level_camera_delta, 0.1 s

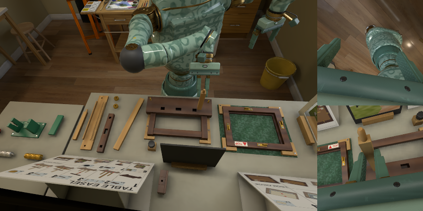R 131 547 436, -7 71 -71, -99 0 10, 17. L 455 540 732, -1 100 0, -92 0 -40, 110. Base. Camera 1584, -6 81 58, 100 8 0

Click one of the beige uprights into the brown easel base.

R488505505499500500483 L500500500 B500500500
